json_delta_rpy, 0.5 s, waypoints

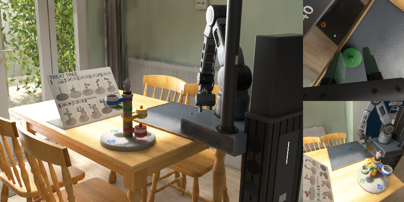R 274 -52 87, -35 28 -89, 59 81 2, 36. Base. Camera -903 1136 592, 78 -57 -25, -59 -81 0

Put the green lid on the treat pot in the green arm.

{"arm": {"position": {"x": -3.4, "y": -11.7, "z": -11.0}, "rotation": {"roll": -0.7, "pitch": 0.2, "yaw": 0.4}}, "base": {"forward": 0.2, "left": 0.1, "turn_left": 0.0}}
